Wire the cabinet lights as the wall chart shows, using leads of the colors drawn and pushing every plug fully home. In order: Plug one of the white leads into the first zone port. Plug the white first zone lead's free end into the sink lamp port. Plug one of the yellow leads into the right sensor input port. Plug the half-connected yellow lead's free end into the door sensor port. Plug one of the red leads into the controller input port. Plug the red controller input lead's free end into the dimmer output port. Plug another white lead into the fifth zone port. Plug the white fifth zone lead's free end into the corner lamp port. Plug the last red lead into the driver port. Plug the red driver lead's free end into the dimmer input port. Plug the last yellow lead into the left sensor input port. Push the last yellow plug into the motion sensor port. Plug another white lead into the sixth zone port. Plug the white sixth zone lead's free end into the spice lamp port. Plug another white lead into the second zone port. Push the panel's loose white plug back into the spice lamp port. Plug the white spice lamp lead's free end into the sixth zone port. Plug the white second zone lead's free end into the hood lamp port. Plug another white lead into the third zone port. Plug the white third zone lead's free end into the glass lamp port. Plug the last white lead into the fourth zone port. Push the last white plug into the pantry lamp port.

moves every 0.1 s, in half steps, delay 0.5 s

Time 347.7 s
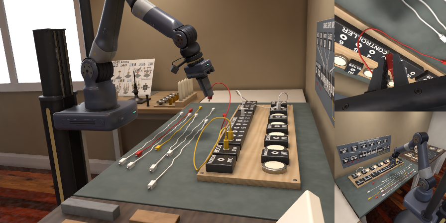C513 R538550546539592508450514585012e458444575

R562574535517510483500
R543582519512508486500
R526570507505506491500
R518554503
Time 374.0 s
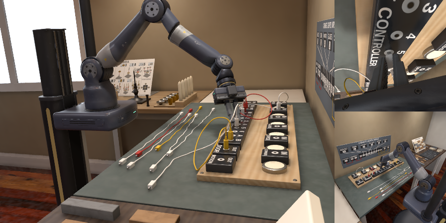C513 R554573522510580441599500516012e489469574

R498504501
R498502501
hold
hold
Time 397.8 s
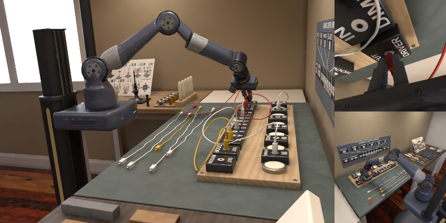C513 R589574621531580551414501551012e500482593

hold
hold
R497498500500500500500
hold
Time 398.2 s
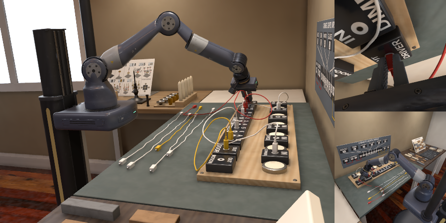C513 R589574621531580551414500551012e500482593

hold
hold
R499498498500500500510
R499498498500500500509
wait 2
R496494498
R492480493
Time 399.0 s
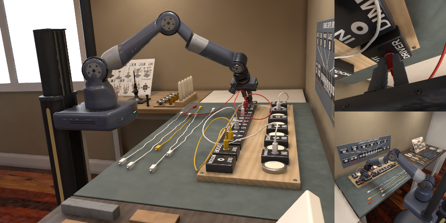C513 R589574621531581551414500551012e500482593

R490462488498502501500
R489446483495514504500
R488436482492528506500
R486432483488542510500
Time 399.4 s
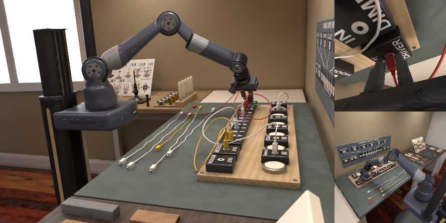C513 R589574621531581551414500551021e500482593

R485434484486550514500
R482438487487552516500
R477444490488554517500
R466456502489556519500
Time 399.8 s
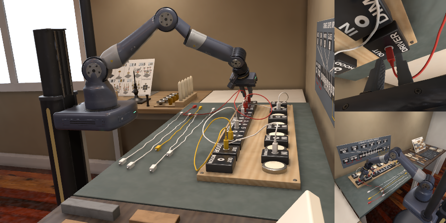C513 R587564617534583545420500560021e495473593

R455470511491554520500
R451486516493554521500
R451498522493554521500
R452504523496554521500
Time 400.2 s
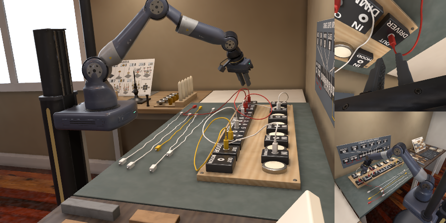C513 R584552615537589526444500583021e486462598

R455508523500554523500
R455512521503554523500
R455514521504554525500
R456514522506552523500
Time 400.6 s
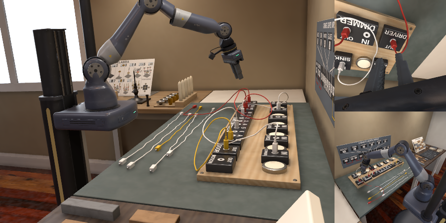C513 R575547617530595506482500598021e481458604

R458514521510552522500
R458514518513552523500
R458514518515552522500
R458514521516552520500
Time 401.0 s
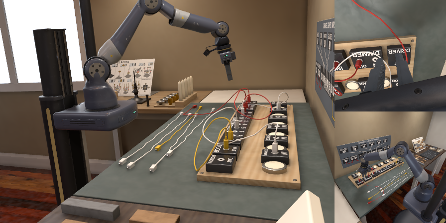C513 R566549622513599497522500598021e482459609

R458514521518552519500
R459514520521550517500
R458514518524550514500
R457512519526552513500
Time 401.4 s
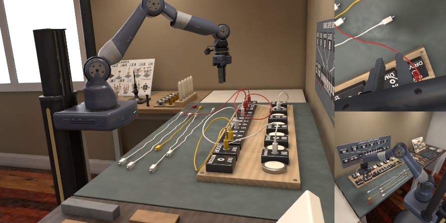C513 R557553627496600503557500582021e484461609

R458512521527550512500
R458514521527550509500
R457514519528550506500
R453514522531550503500
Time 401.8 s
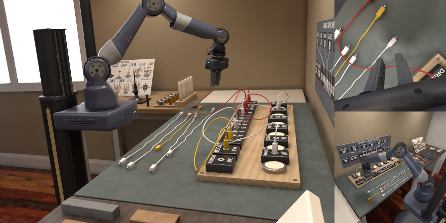C513 R548556632487597521584500554021e483459606

R455514523531548501500
R455516523529548498500
R455516523529548495500
R456518522528544493500
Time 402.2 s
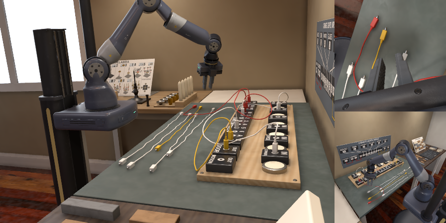C513 R539560636492589544598500518021e478454602

R461518521524542491500
R468524523521538491500
R476530524521536491500
R486536521517530492500
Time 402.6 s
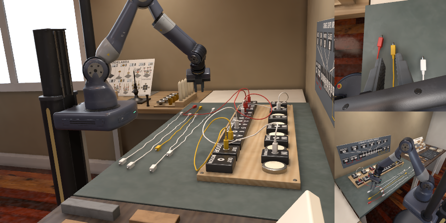C513 R529564642515575564597500477021e473450600

R498540517508518494500
R502536516
R503524510502502499500
R502510506
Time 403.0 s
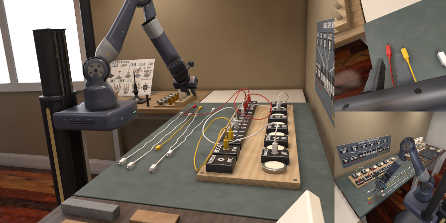C513 R521570648539563568587500450021e475453604

R501502502
hold
hold
R509504511500496500500
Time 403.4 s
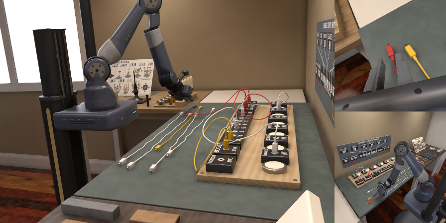C513 R521577651545559567582500443021e482460609

R519510523500490500500
R522522531500488500500
R521530532500490500500
R514528524500494500500
R506518513
